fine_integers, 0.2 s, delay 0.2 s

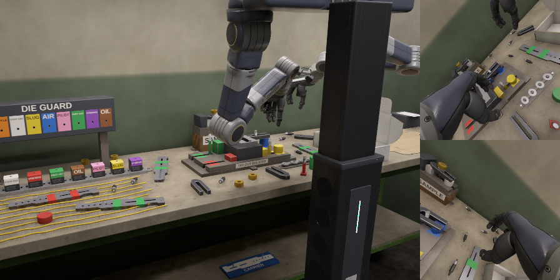R 455 -284 218, 15 0 -99, 99 0 15, 53, tips 15 13 124, 24 80 125, 7 81 125, -10 40 66, -21 39 60. L 309 -64 194, 0 -1 -100, -97 26 0, 52, tips 15 -13 124, 24 -80 126, 6 -80 125, -10 -40 66, -21 -39 60. Base. Camera -843 828 518, 85 -45 -27, -47 -88 1
45527,-28421,21802,21429,21463,1571,5263,1488,1273,12435,2411,8014,12540,671,8057,12511,-979,4048,6588,-2108,3870,5984,30915,-6409,19388,19131,-24883,73,5229,1465,-1285,12433,2360,-8021,12568,613,-8009,12533,-971,-3999,6599,-2128,-3884,5954,0,0,0

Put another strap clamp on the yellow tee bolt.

45073,-29183,21795,21443,21458,1668,5304,1493,1224,12434,2425,8053,12539,668,8064,12507,-981,4058,6531,-2083,3864,5990,30469,-7146,19464,19162,-24941,37,5225,1504,-1210,12431,2334,-8038,12555,614,-8064,12540,-974,-4004,6587,-2108,-3884,5956,-4556,-7960,-60
